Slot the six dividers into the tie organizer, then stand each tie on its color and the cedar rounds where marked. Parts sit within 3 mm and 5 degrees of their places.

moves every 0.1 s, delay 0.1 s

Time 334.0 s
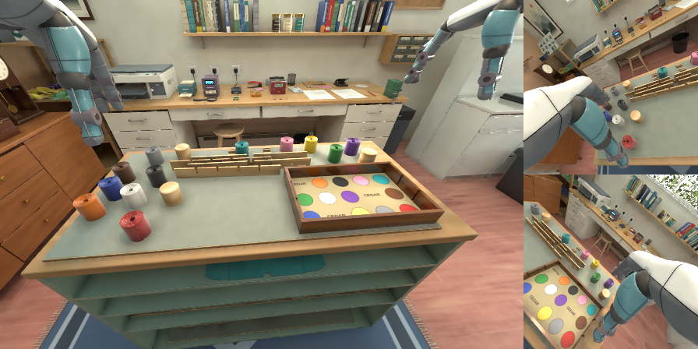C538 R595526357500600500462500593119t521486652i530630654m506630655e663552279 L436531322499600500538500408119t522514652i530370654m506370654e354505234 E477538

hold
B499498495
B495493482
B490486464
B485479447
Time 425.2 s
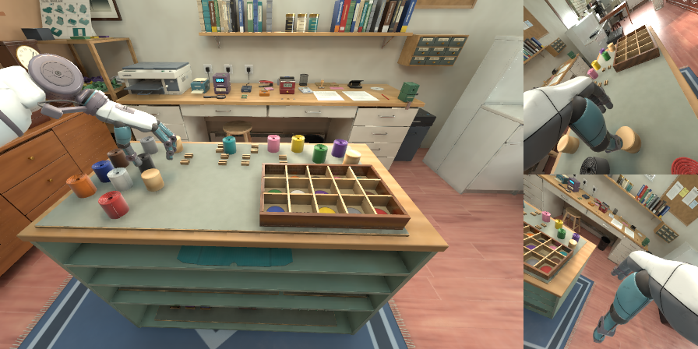C538 R644526299500600500508500600119t521486652i530630654m506630655e670553199 L416580369504600501408504461068t521486654i530398655m506398655e338543264 E504538

L440501509500492501500
L440500509500492501500
L440501509499492501500
L442502509499492501500
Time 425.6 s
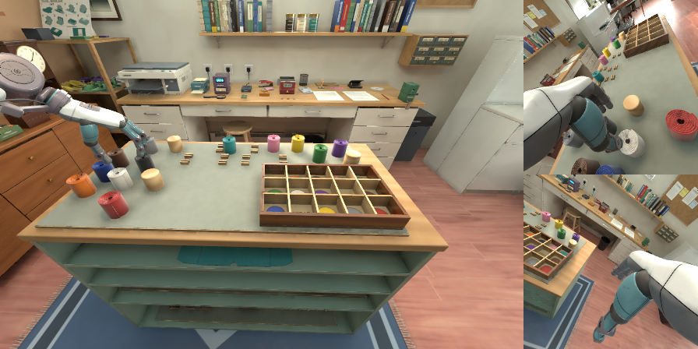C538 R644526299500600500508500600119t521486652i530630654m506630655e670552199 L391580373503600501413504452068t521486654i530398655m506398655e335542257 E504538

L447506509500492501500e497499493
L455508507500494502500e498498495
L470511505500496502500e499500497
L484512503500497501500e499501497
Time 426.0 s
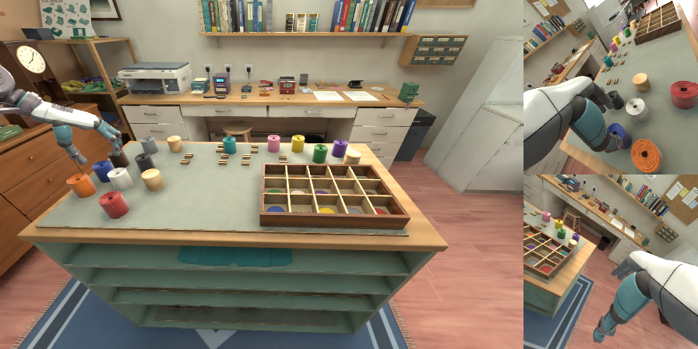C538 R644526299500600500508500600119t521486652i530630654m506630655e670553199 L371583376502600501418502443068t521486654i530398655m506398655e334542254 E504538

L494509501
hold
hold
hold
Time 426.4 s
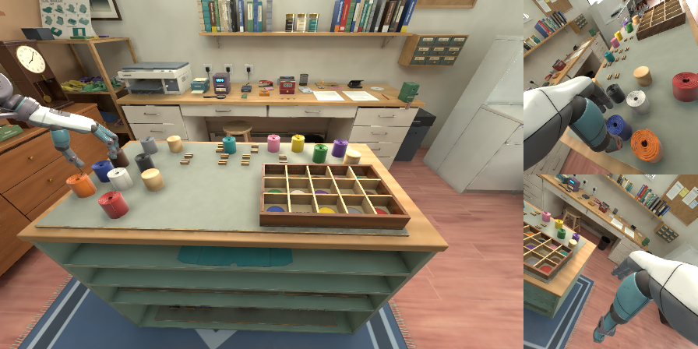C538 R644526299500600500508500600119t521486652i530630654m506630655e670552199 L368586377502600501419502442068t521486654i530398655m506398655e334543254 E504538

hold
L501508501t500497500i500502500m500502500
L502515502500501500500t500494500i500505500m500505500
L502517502m500505500
L500513501t500495500i500505500m500505500
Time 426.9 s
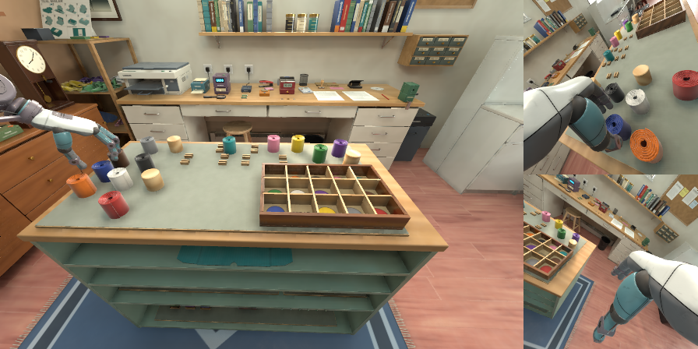C538 R644526299500600500508500600119t521486652i530630654m506630655e670552199 L369588377502600501418502442063t521483654i530400655m506400655e334543254 E504538

L500507500t500496500i500505500m500505500
Lt500496500i500505500m500505500
Lt500496500i500505500m500505500
Lt500496500i500505500m500505500
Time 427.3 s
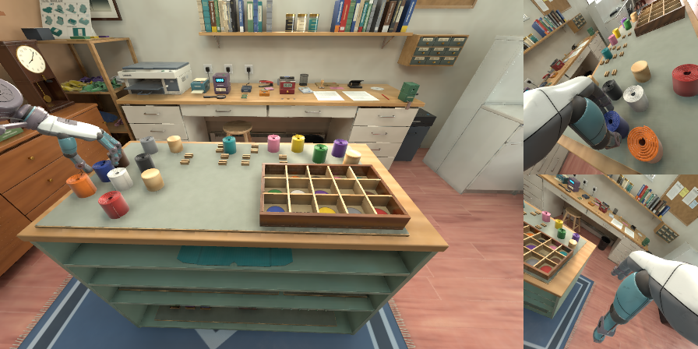C538 R644526299500600500508500600119t521486652i530630654m506630655e670552199 L369592377502600501418502443052t521478654i530407655m506407655e334544254 E504538

Lt500500499i500501500m500502500
Lt500496499i500502499
Lt501491498i500504499m500501499
Lt501488499i500506499m500502499
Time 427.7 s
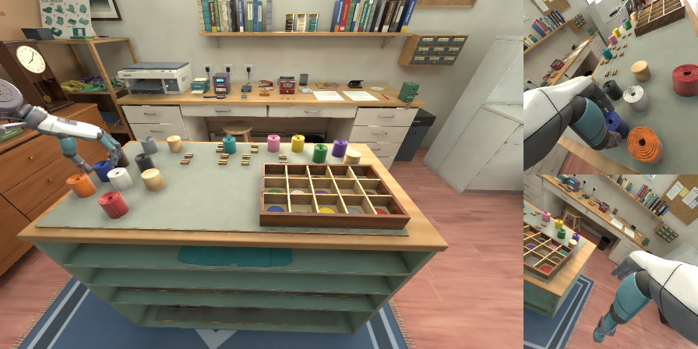C538 R644526299500600500508500600119t521486652i530630654m506630655e670552199 L369592377502600501418502443049t521478653i530409654m506409655e334544254 E504538

Lt501490499m500503499
L500498500m500504499
L500491500
L502480499
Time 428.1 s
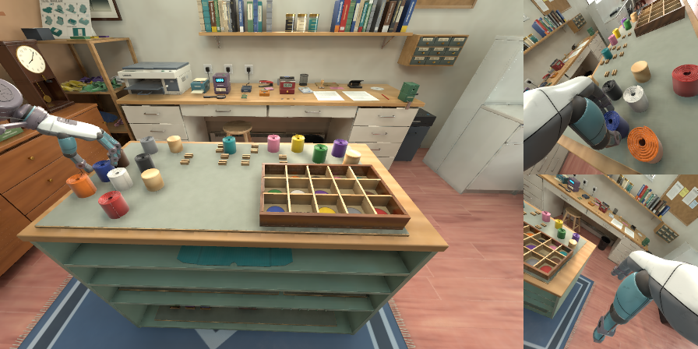C538 R644526299500600500508500600119t521486652i530630654m506630655e670552199 L369591377502600501418502443047t521476653i530409654m506409655e334544254 E504538

L508466498
L516457495
L530458492500499500500
L543466488e499489498
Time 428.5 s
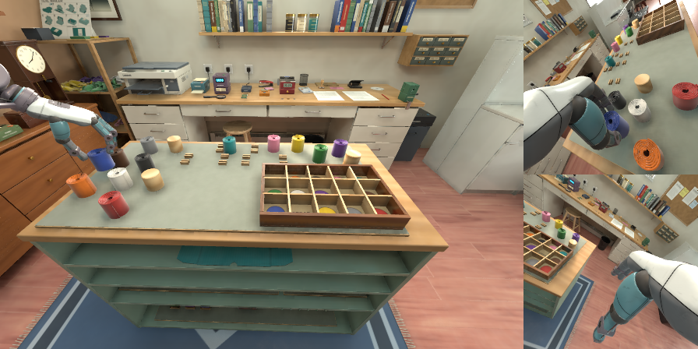C538 R644526299500600500508500600119t521486652i530630654m506630655e670552199 L373578376502600501418502442047t521476653i530409654m506409655e334542254 E504538

L553480485500499500500
L556490484
L558498483
L558499483500499499500
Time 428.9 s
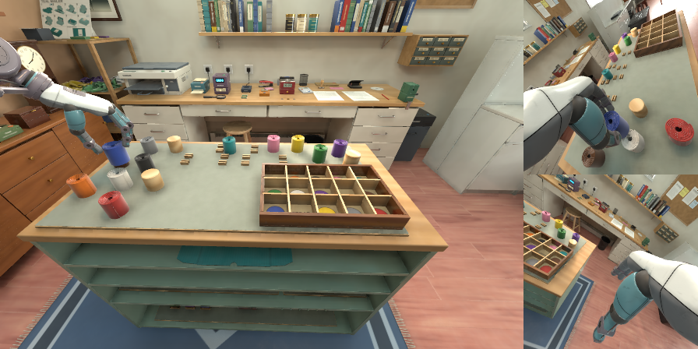C538 R644526299500600500508500600119t521486652i530630654m506630655e670552199 L394570370501600501419502441047t521476653i530409654m506409655e333539253 E504538

L558500483
L558500483e503497508
L559500483e506496513
L559500483500499499500e507496515
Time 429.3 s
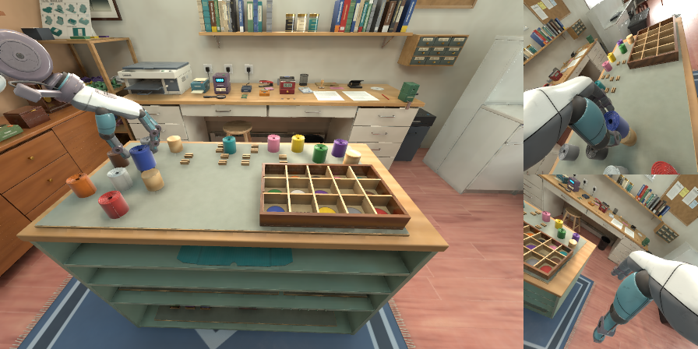C538 R644525299500600500508500600119t521486652i530630654m506630655e670552199 L418570363501600501420502440047t521476653i530409654m506409655e334539256 E504538

L558500483
L558500483
L558499484500499500500
L559500484e515497528
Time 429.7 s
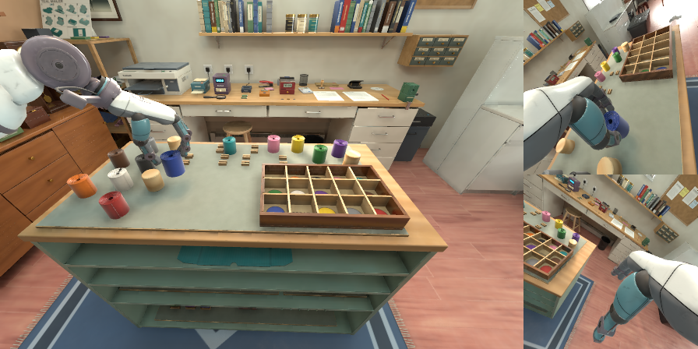C538 R644526300500600500508500600119t521486652i530630654m506630655e670553199 L442570356501600501421502439047t522476653i530409654m506409655e338539263 E504538

L558500483e517494529
L558500483500500499500e520494531
L558499483500499499500e521495532
L558500483e526494535
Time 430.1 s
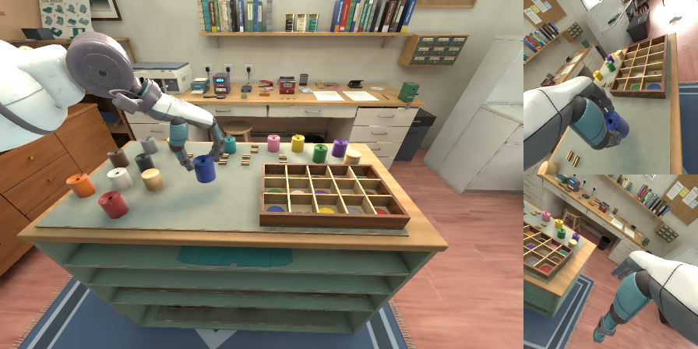C538 R644526299500600500508500600119t521486652i530630654m506630655e670552199 L465570349501600501421502438047t521476653i530409654m506409655e345537275 E504538

L558500483e528495536
L559499483e533494538
L559502483500499500500e536496539
L557503483e538494537
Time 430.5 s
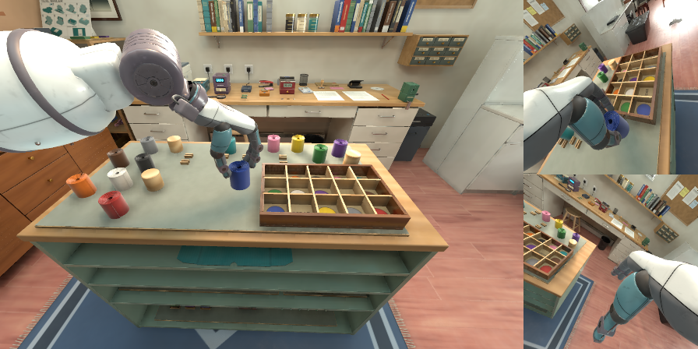C538 R644526299500600500508500600119t521486652i530630654m506630655e670552199 L489570342501600501422502437047t521476653i530409654m506409655e357534290 E504538

L551508485e535498532
L542512488500499499500e532501526
L527516492e522506517
L514515496t499491499e510506508
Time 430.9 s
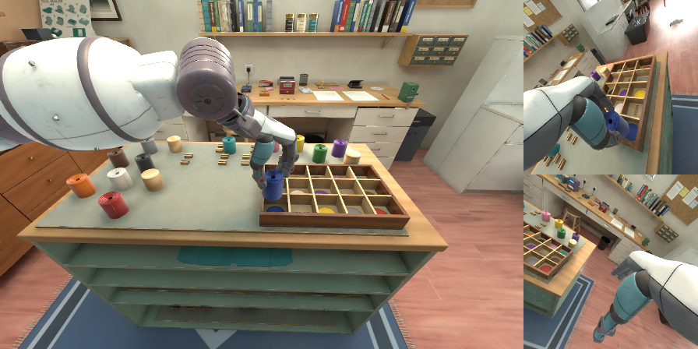C538 R644526299500600500508500600119t521486652i530630654m506630655e670552199 L508574336501600501423501436047t522476653i530409654m506409655e371533304 E504538

L504511499
hold
hold
hold
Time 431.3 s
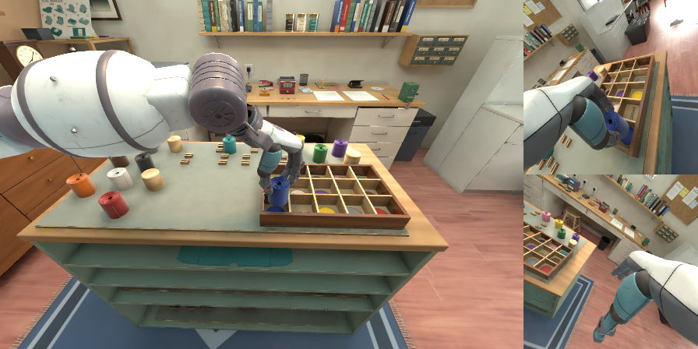C538 R644526299500600500508500600119t521486652i530630654m506630655e670552199 L510577336502600501423502436047t520477653i530409654m506409655e374535306 E504538

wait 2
Lt502490499
hold
L500501499
L499508499501500500500t501493499i500505499m500503499
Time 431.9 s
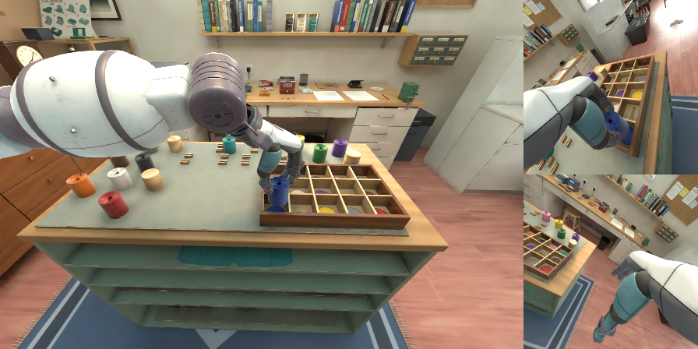C538 R644526299500600500508500600119t521486652i530630654m506630655e670552199 L510577336502600501423502436047t521476653i530409654m506409655e374535306 E504538

L497517499
L497525500t500494499i500504499
L499528501m500502500
L500524500t500494499i500503500
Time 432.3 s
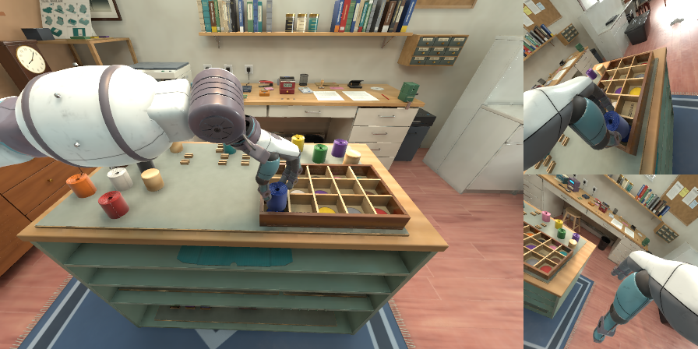C538 R644526299500600500508500600119t521486652i530630654m506630655e670552199 L509583335502600502423503436047t521477653i530409654m506409654e373538305 E504538

L500517500
L500508500
Lt501495499
hold
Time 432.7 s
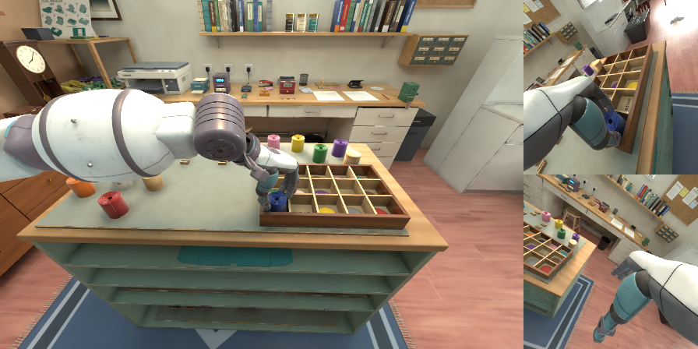C538 R644526299500600500508500600119t521486652i530630654m506630655e670552199 L509590335502600502423503436048t521477653i530409655m506409655e373543305 E504538

hold
hold
L500501500t500497500i500502500m500501500
L500501500500501500500t500499500i500499500m500499500e501496500
Lt500501500
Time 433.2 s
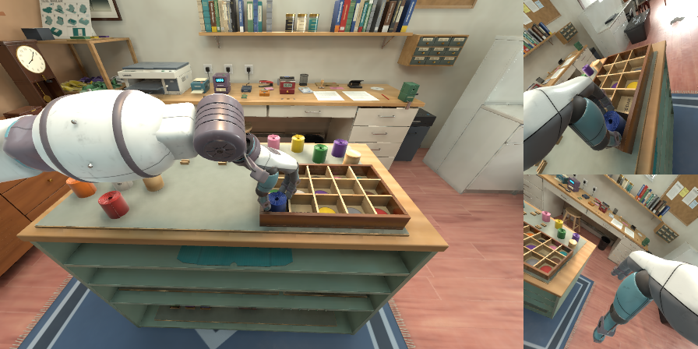C538 R644526299500600500508500600119t521486652i530630654m506630655e670552199 L509590336502600502423503436048t521477653i530409655m506409655e373543305 E504538

Li500499500m500499500
Lt500502500i500499500m500499500
Li500499500m500498500
L500500500t500507500i500495500m500495500
L500498500t500512500i500492500m500491500
L500492500t500514500i500492500
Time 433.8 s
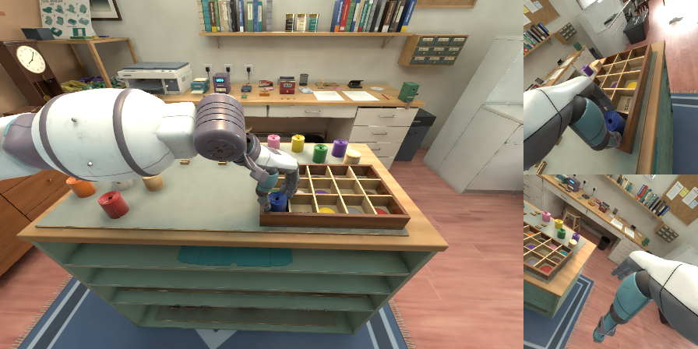C538 R644526299500600500508500600119t521486652i530630654m506630655e670552199 L509590336502600502423503437052t521478653i530406655m506405655e373542305 E504538

L501485501t500514500
L508480511500499500500t500505500
L517479524t500497501
L525485536500498500500e529490519
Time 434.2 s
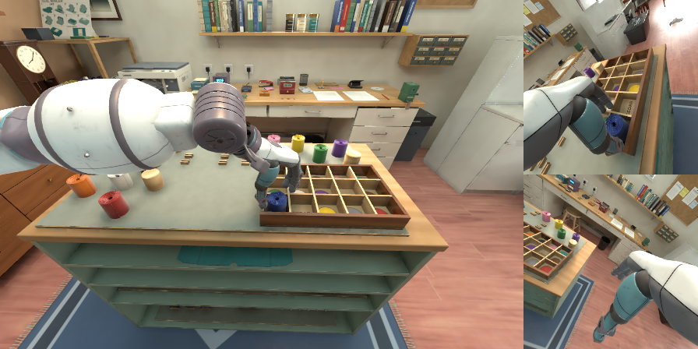C538 R644525299500600500508500600119t521486652i530630654m506630655e670552200 L511585337502600502423503437073t521491653i530398655m506398655e374540306 E504538

L529491543t500496500e534494521
L530496546500498500500e536496521
L530498546501498500500e537499520
L531499546501498500500e539499519
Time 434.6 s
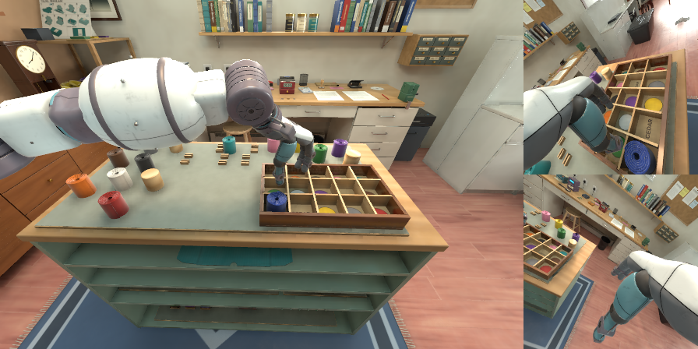C538 R644526299500600500508500600119t521486652i530630654m506630655e670552199 L521581353501600501424502435068t521486653i530398655m506398655e387537314 E504538

L531500545501498500500e538500517
L531500546e540500516
L531501546501498499500e541501515
L531501547501498499500e543502514
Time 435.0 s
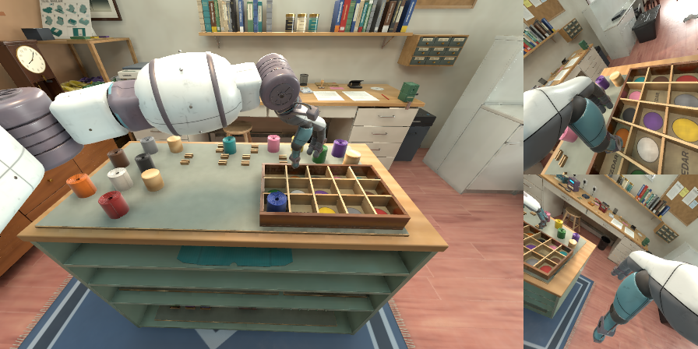C538 R644526299500600500508500600119t521486652i530630654m506630655e670552199 L534581372501600501426501433068t521486653i530398655m506398655e403537322 E504538

L530501546501498500500e543502512
L530501546502498500500e544501510
L529503544502498500500e546502509
L526506539501498499500e542503507
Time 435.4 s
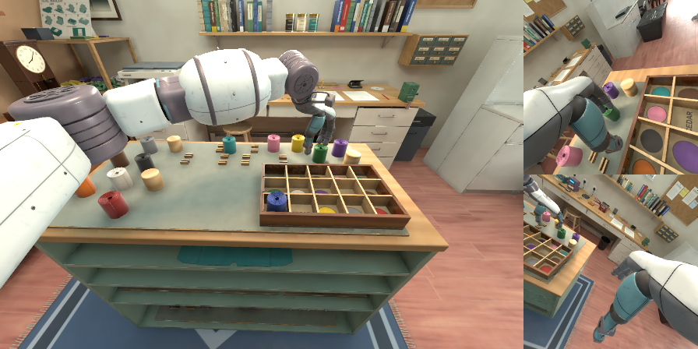C538 R644526299500600500508500600119t521486652i530630654m506630655e670552199 L547581390501600501427501431068t521486653i530398655m506398655e421537327 E504538

L521509532501498499500
L513511521
L507511511
L502508504
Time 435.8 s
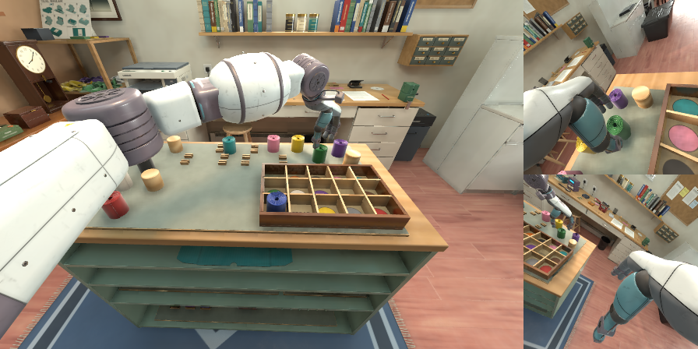C538 R644526299500600500508500600119t521486652i530630654m506630655e670552199 L555584403501600501429501430068t521486653i530398655m506398655e436539329 E504538

hold
hold
hold
hold
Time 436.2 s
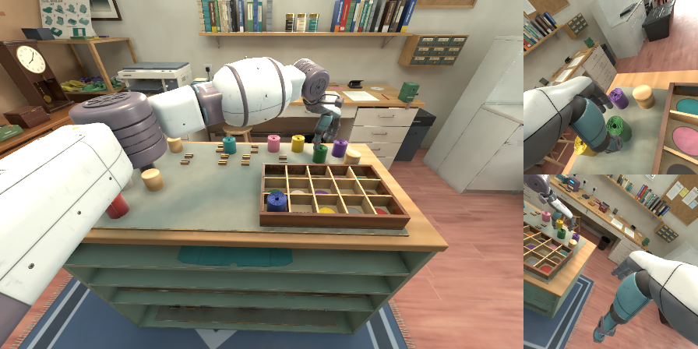C538 R644526299500600500508500600119t521486652i530630654m506630655e670552199 L556586404502600502429502430068t521486653i530398655m506398655e437540329 E504538

L500508501t500497500i500503500m500504500
L500515502t500495500i500505500m500506500
L500517501
L500512501t500496500i500505500m500506500
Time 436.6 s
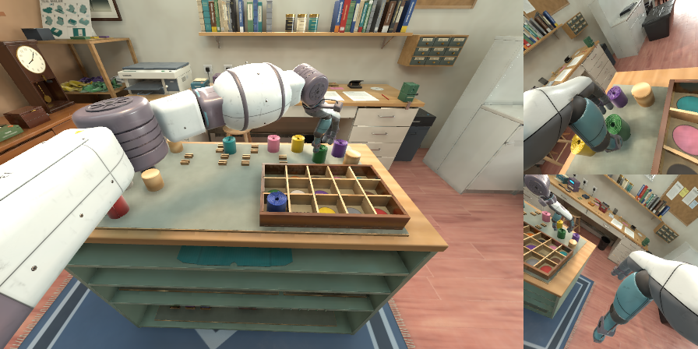C538 R644526299500600500508500600119t521486652i530630654m506630655e670552199 L556590405501600502429502430061t521483653i530401655m506402655e437542329 E504538

L500507500t500496500i500505500m500506500
Lt500496500i500505500m500506500
Lt500496500i500505500m500506500
Lt500496500i500506500m500506500
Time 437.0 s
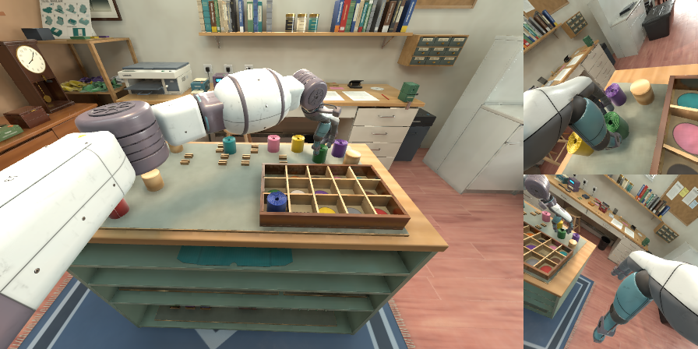C538 R644526299500600500508500600119t521486652i530630654m506630655e670552199 L556592405502600502429502430051t522479653i530407655m506409655e437544329 E504538

Lt500501500i500506500m500501499
Lt500497500i500501500m500501499
Lt500492499i500502499m500502499
Lt501488498i500504498m500504499
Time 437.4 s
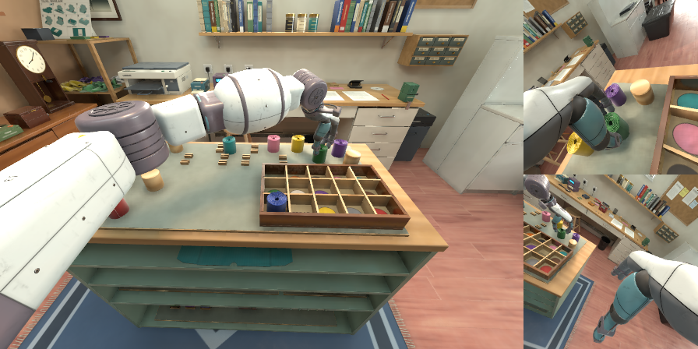C538 R644526299500600500508500600119t521486652i530630654m506630655e670552199 L556592405502600502429502430049t522480653i530410655m505411655e437544329 E504538

hold
L500499500i499506499m501505499
L500492500t500490499
L499484499500499500500e499488500
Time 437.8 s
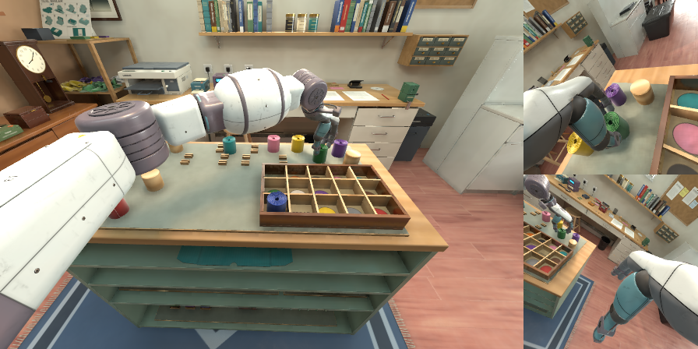C538 R644526299500600500508500600119t521486652i530630654m506630655e670552199 L556592405502600502429502430047t522478653i530410654m506411655e437544329 E504538

L495472494m500505499
L489465487
L479464477
L471472468e459483494
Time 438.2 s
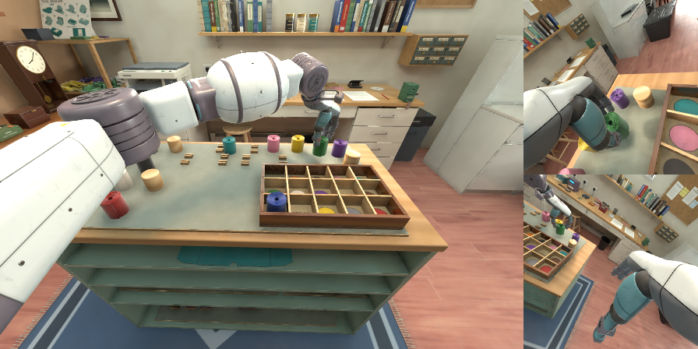C538 R644526299500600500508500600119t521486652i530630654m506630655e670553199 L553580401502600502430503429047t522478653i530410654m506411655e434538329 E504538

L466481462500499500500
L464489459
L463496458
L462499458e453496485
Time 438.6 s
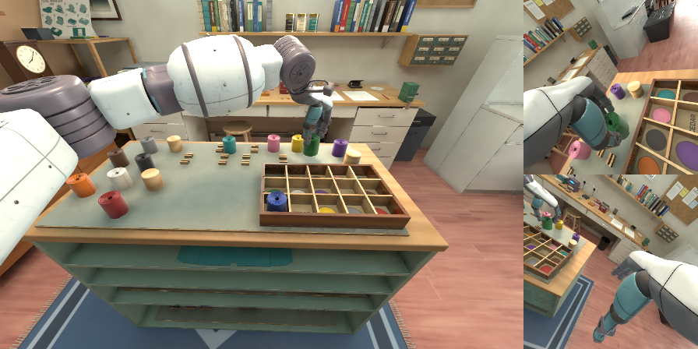C538 R644525299499600500508500600119t521486652i530630654m506630655e670552199 L540573386502600503431504428047t522478653i530410654m506411655e416533325 E504538

L463500458498499501500
L463500458
L463502458
L464503460499500500500e457502479
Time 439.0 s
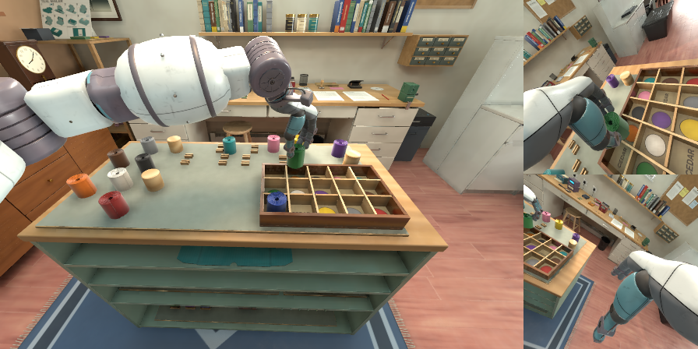C538 R644526299499600500508500600119t521486652i530630654m506630655e670553199 L524574369501600503431503427047t522478653i530410654m506411655e397533319 E504538

L468504464499499500500e463499480
L473506470
L483508480
L491510489
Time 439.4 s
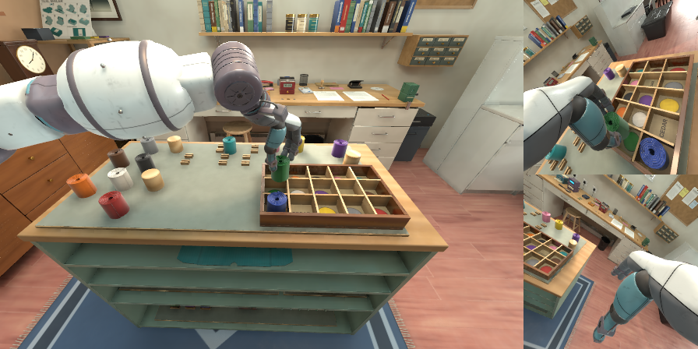C538 R644526299500600500508500600119t521486652i530630654m506630655e670553200 L512575355502600503432503427047t522478653i530410654m506411655e382533311 E504538

L497508496
L499503499
hold
hold
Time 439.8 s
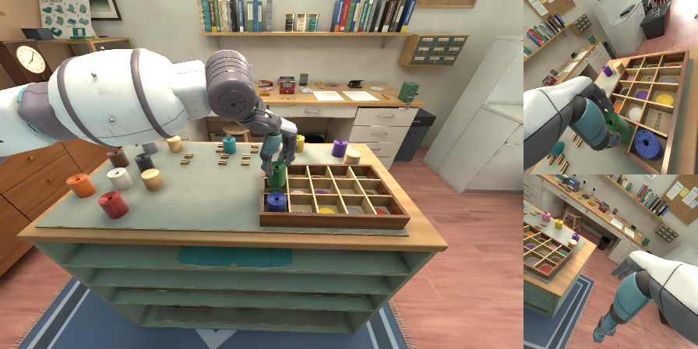C538 R644526299500600500508500600119t521486652i530630654m506630655e670553199 L511577353501600502432503427047t522478653i530410654m506411655e379535309 E504538

L500500500
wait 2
L500509500500500501500t500491499i500505500m500504499
L500517500501500502500t500492499i500504500
L500526500501500502500t499493499
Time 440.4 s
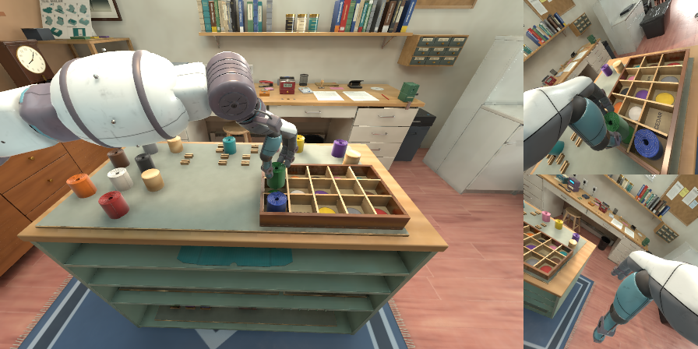C538 R644526299500600500508500600119t521486652i530630654m506630655e670553199 L510580354500600502432502427047t522478653i530410655m505411655e379535309 E504538

L500528501m500503499
L499525501t500494499e500510500
L499517500i500503499
L500508500
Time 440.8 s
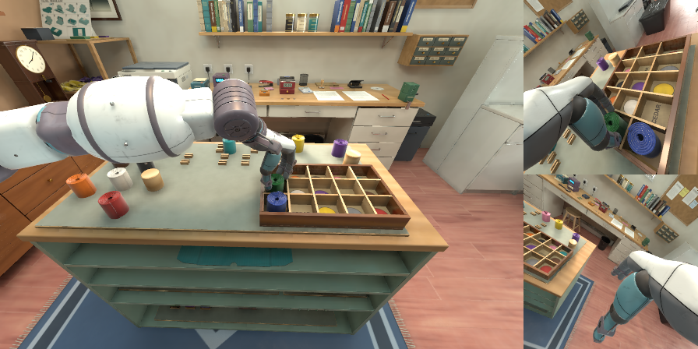C538 R644526299500600500508500600119t521486652i530630654m506630655e670552199 L510589354499600503432501427048t521479653i530410655m505411655e379540309 E504538

hold
hold
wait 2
Lt500497500i500501500m500501500
Lt500499500i500500501m500501500
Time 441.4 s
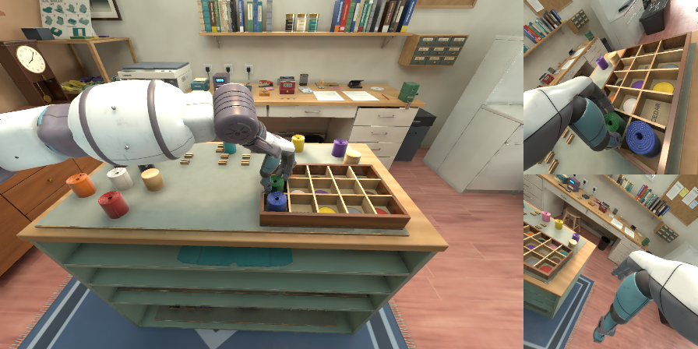C538 R644526299500600500508500600119t521486652i530630654m506630655e670552199 L510590354499600503432502427048t521479653i530410654m505411655e379541309 E504538

L500501500500501500500t500501500i500499500m500499500
hold
Lt500501500i500499500m500499500
Lt500502500i500498500m500498500
L500500500t500506500i500495500m500494500
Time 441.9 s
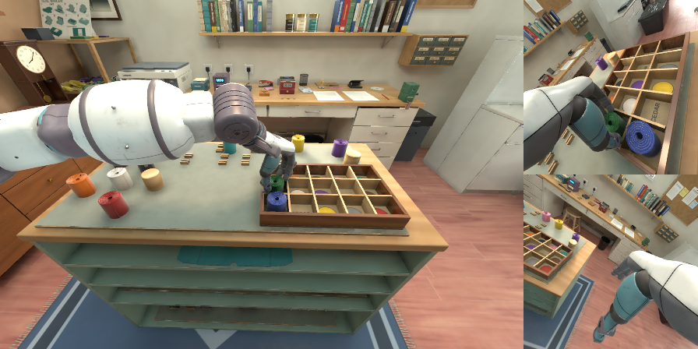C538 R644526299500600500508500600119t521486652i530630654m506630655e670552199 L510590354499600503431502427051t521480653i530409655m505410655e379541309 E504538

L500498500t500510500i500491500m500489500
L500491500t501511500i500491500m501490500
L501484502t500509500
L506480515500501500500t500501500
